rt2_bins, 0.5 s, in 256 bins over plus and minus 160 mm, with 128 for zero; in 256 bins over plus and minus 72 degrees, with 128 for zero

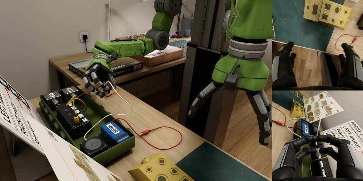R 520 27 134, 46 84 -27, 68 -14 71, 0, tips 19 -6 129, 18 5 130, -18 10 128, -18 -11 129. L 365 382 168, 0 0 -100, 31 -95 0, 126, tips 18 74 147, 18 -74 147, -18 -74 147, -18 74 147. Base. Camera 721 554 420, -49 -74 -46, -83 55 0

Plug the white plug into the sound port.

0 192 137 132 186 175 107 255 128 128 128 128 127 128 128 128 128 128 128 128 128 128 128 128 128 128 0 128 128 128 128 128 128 128 128 128 128 128 128 128 128 128
